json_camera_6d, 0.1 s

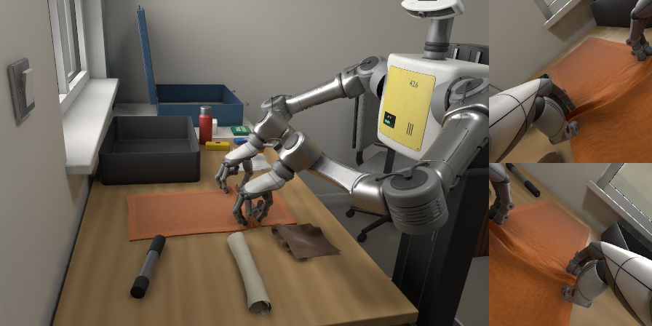R -28 79 1271, -5 93 36, -97 4 -26, 32, tips 16 33 132, 25 81 135, 7 80 134, -11 44 68. L 23 153 1089, -7 93 36, 96 -3 26, 24, tips 16 -35 131, 25 -76 134, 6 -75 133, -11 -44 66. Base. Camera 551, 5 -93 -36
{"right": {"position": [-0.028, 0.079, 1.271], "rotation": [0.256, 0.360, -0.897, -0.965, 0.043, -0.259], "gripper": 0.032, "thumb": [0.016, 0.033, 0.132], "index": [0.025, 0.081, 0.135], "middle": [0.007, 0.080, 0.134], "ring": [-0.011, 0.044, 0.068]}, "left": {"position": [0.023, 0.153, 1.089], "rotation": [-0.254, -0.360, 0.897, 0.965, -0.031, 0.261], "gripper": 0.024, "thumb": [0.016, -0.035, 0.131], "index": [0.025, -0.076, 0.134], "middle": [0.006, -0.075, 0.133], "ring": [-0.011, -0.044, 0.066]}, "base": [0.000, 0.000, 0.000]}

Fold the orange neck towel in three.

{"right": {"position": [-0.029, 0.082, 1.273], "rotation": [0.256, 0.361, -0.897, -0.965, 0.047, -0.256], "gripper": 0.021, "thumb": [0.015, 0.037, 0.131], "index": [0.025, 0.074, 0.134], "middle": [0.007, 0.075, 0.133], "ring": [-0.011, 0.044, 0.066]}, "left": {"position": [0.023, 0.156, 1.089], "rotation": [-0.254, -0.360, 0.898, 0.965, -0.035, 0.259], "gripper": 0.042, "thumb": [0.013, -0.021, 0.134], "index": [0.025, -0.081, 0.135], "middle": [0.006, -0.081, 0.135], "ring": [-0.011, -0.044, 0.071]}, "base": [0.000, 0.000, 0.000]}
